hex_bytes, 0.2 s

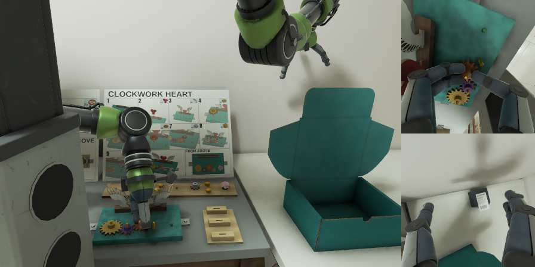R 356 115 1028, 34 81 48, 93 -37 -5, 126, tips 0 -75 146, 12 74 147, -12 74 147. L -125 442 589, 0 100 0, 34 0 -94, 9, tips 0 13 129, 12 -13 130, -12 -13 130. Base. Camera 463, 1 33 94, 100 -3 0

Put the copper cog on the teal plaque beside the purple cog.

800800800800800800000800800800800800800800800800800800800800800800DE88008188008008008008007F4800800800800
